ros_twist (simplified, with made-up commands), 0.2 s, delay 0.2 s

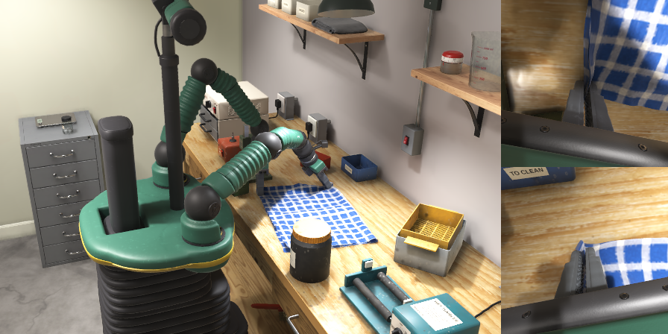R 681 162 919, 56 2 -83, 10 -99 4, 7. L 411 209 914, 0 -4 -100, -18 -98 4, 6. Base. Camera -355 -1656 1964, 33 84 -42, 93 -36 0

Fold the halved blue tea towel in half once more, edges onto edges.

right_twist: {linear: {x: 0.001, y: -0.006, z: 0.018}, angular: {x: 0.00, y: 0.00, z: 0.00}}
right_gripper: {position: 0.006}
left_twist: {linear: {x: -0.002, y: -0.007, z: 0.014}, angular: {x: 0.00, y: 0.00, z: 0.00}}
left_gripper: {position: 0.007}
cmd_vel: {linear: {x: 0.000, y: 0.000}, angular: {z: 0.00}}
